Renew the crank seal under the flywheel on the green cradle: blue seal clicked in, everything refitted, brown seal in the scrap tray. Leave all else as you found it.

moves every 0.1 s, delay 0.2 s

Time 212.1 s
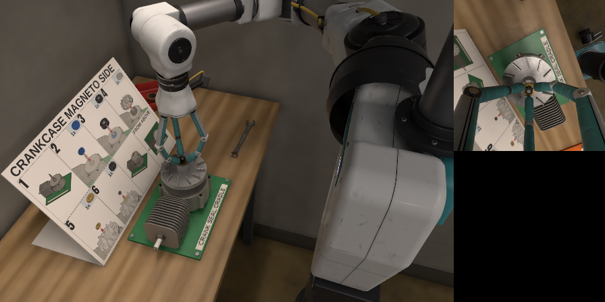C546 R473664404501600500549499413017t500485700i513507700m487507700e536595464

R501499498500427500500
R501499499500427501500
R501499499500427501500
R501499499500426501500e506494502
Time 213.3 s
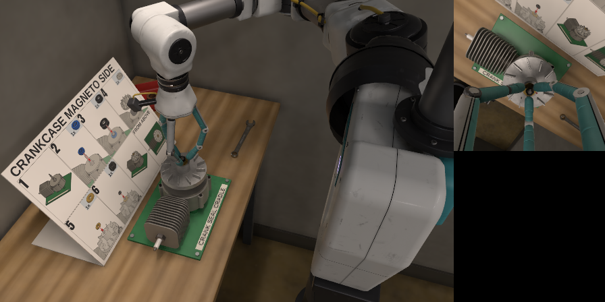C546 R473664403500600500502500600017t500485700i513507700m487507700e536591465

R500499499500426500500
R500499499500427500500t500501500i499500500m501500500
R501499498500427500500t500505500i495497500m505498500
R500499498500427500500t500505500e502495501
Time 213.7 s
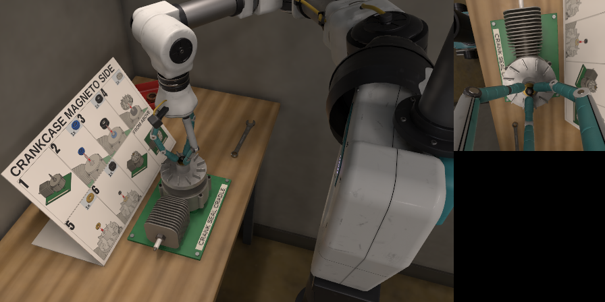C546 R473664404500600500424500565017t500485700i513507700m487507700e537591465

R500499498500442500500t500505500i495497500m505498500
R500499498500465500500t500503499i495498498m505498498
Rt500508496i491494495m510494495
Rt500513495i486491493m516491493
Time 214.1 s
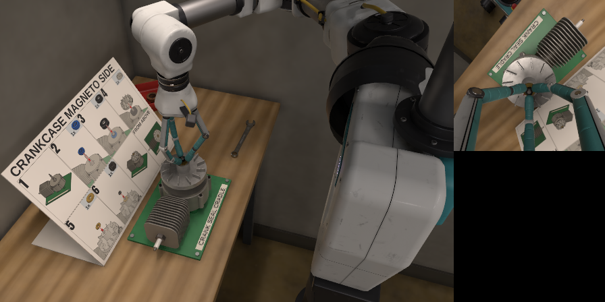C546 R473664403500600499400500494011t500488700i509506700m489506700e536590465

R501499499500514500500t500513495m516492493
R501499499500537500500t500509497i490493496m513494495
R501501499500557500500t500503499i494497498m507497498
R501501499501567500500t500504498i493496497m508496497
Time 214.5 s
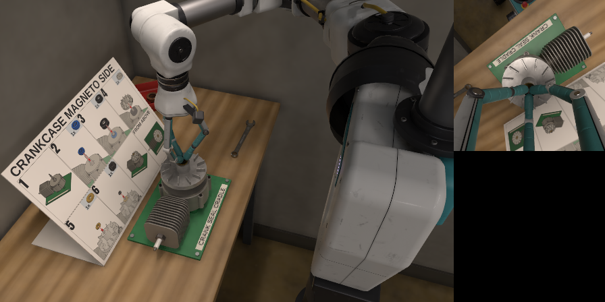C546 R473663403500600499400500495000t500494698i505503698m493503698e536590465

R501501498501570500500t500505498i491495496m509495496
R501501498500571500500t500506498i490494496m511494496e503501500
R502501498500571500500t500508497i489493495m512494495
R502501498500571500500
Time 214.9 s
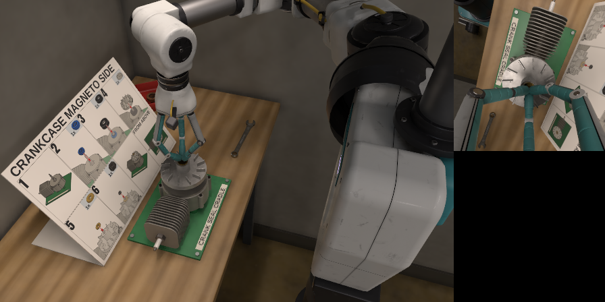C546 R472663404500600500432500573001t500493697i505503698m493503698e536591465

R502501498500571500500
R501501498500572500500
R501501498500572500500
R501501497500572500500e504502501
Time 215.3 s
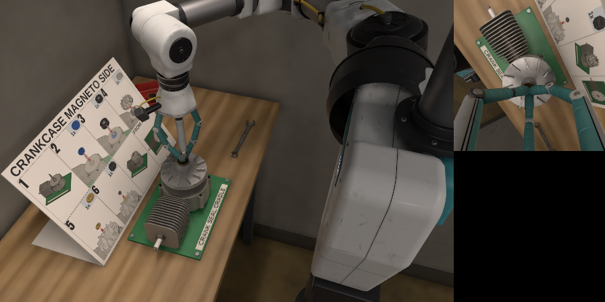C546 R473663404500600500508500600001t500494697i505504698m493504698e536592465

R501501497500571500500
R501501497500571500500
R501501497500571500500
R501501497500571500500
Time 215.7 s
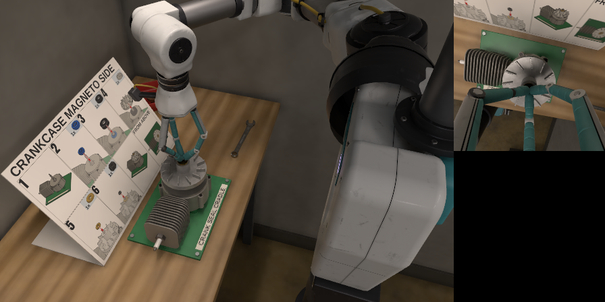C546 R473663404500600501573500568001t500494697i506504698m493504698e536593464

R500501497500571500500e504502501
R500501497500572500500
R500501498500572500500
R500501498500571500500
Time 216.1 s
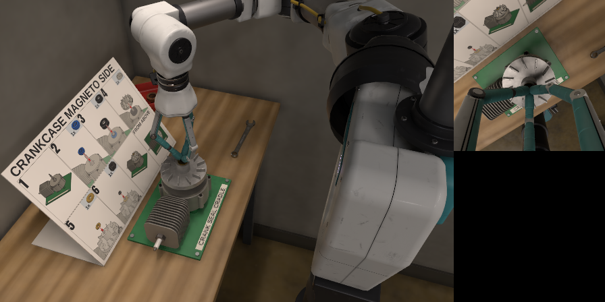C546 R473663404500600501600500492001t500494697i506504698m493504698e536594464

R500501498500557500500
R500501498500534500500
R500501498500515500500
hold
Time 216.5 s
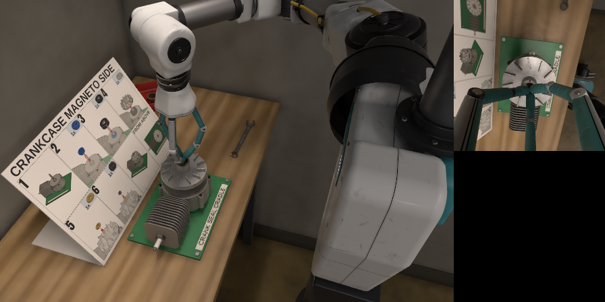C546 R473663404501600500567500426003t500493697i508502698m495506698e536595464

hold
hold
R500499499500500500500
hold
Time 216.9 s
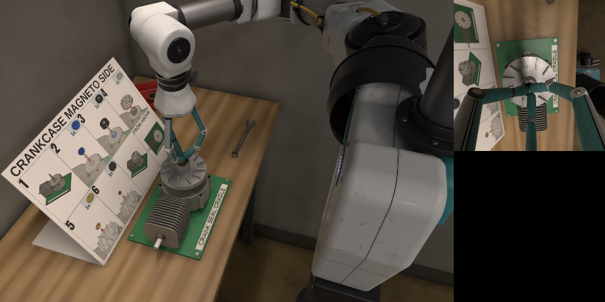C546 R473663404501600500562499422003t500493697i509502698m495507698e536596464

hold
hold
R501499499500500500500
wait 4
Rt500505498i488496496m508492496
Rt500499501i496501499m500496499
Rt500493502i503505501m493500501
Rt500491502i505506501m492501501
Rt500491502i507506502m492502502
R500499498t500497501i503502501m497501501
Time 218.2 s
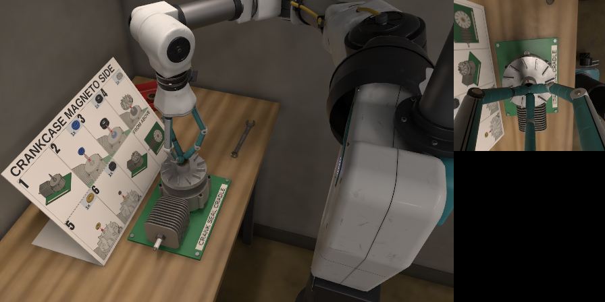C546 R473663404501600500562499422015t500486699i511506699m489507699e536595464

R500496498t500495500i505503500m495503500
R501491498500501501500t500492500i508504500m492505500
R501485498i507504500
R501479498
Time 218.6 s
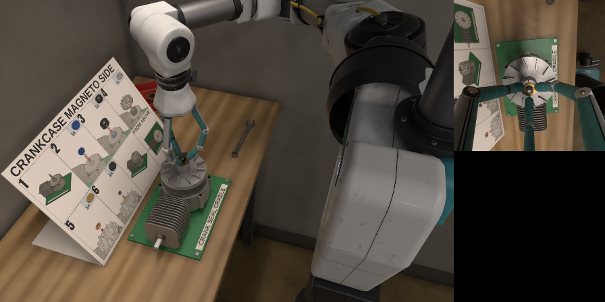C546 R473662404501600500562499421027t500480700i517510699m483510699e536595464

R501481498m499501500
hold
hold
hold
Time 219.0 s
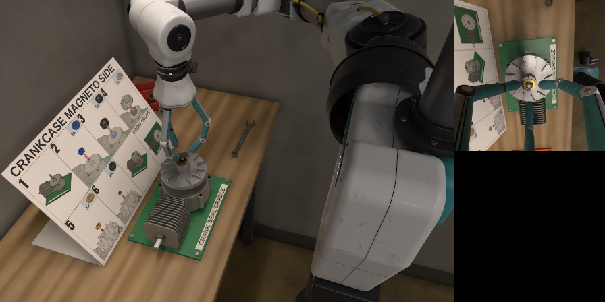C546 R473657403500600500561500421036t500476700i521512700m479512700e536593464

hold
R505494505500497500500
R509490512500492500500
R511490513500480500500
R510494511500467500500
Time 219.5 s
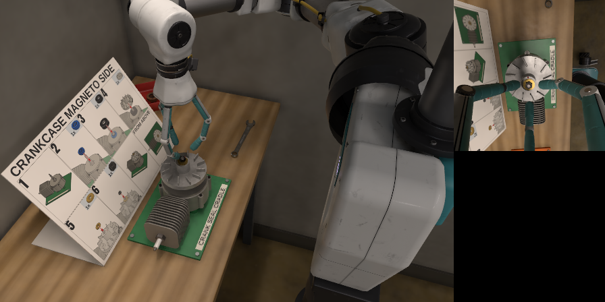C546 R474655405500600500564500423036t500476700i521512700m479512700e538592465

R509497510501458500500
R510499512501453500500
R513499516500452500500
R515499518500451500500
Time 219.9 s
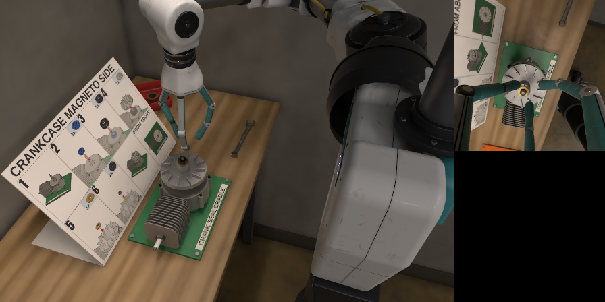C546 R478654411500600500594500465036t500476700i521512700m479512700e544591466

R515499520500451500500
R515499519500451500500
R515499519500451500500
R516499519500451500500
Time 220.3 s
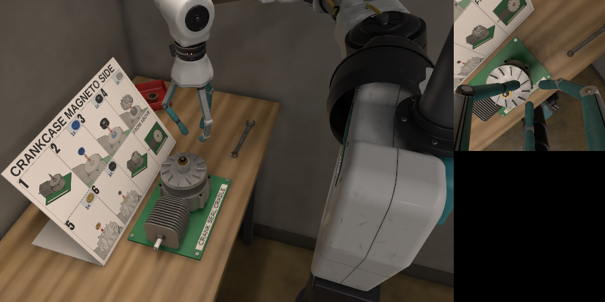C546 R482654417500600500599500515036t500476700i521512700m479512700e554588467

R516498520500451500500
R515498519501451501500
R515499519501451501500
R515499519501451500500
